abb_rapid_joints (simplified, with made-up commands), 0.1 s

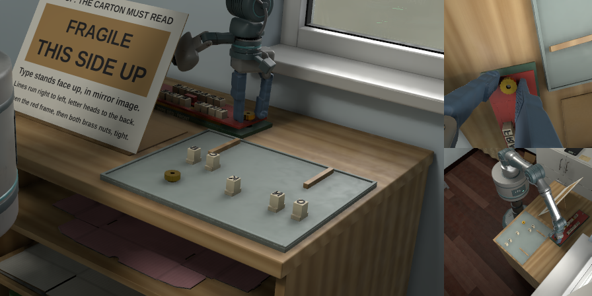R joints -4 69 67 0 44 -72, 712 46 38, 0 0 -100, -97 25 0, 36. Torso joints 349. Base. Camera -241 -1151 576, 56 74 -37, 81 -58 6
MoveAbsJ [-3.8,69.0,67.3,0.0,43.7,-71.6], v10, fine, tool0;
g_MoveTo 35.6;
Set_torso [348.6];
Set_base [0.0,0.0,0.0];

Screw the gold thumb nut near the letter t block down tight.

MoveAbsJ [-3.5,69.1,66.9,-0.1,44.0,-84.9], v30, fine, tool0;
g_MoveTo 18.6;
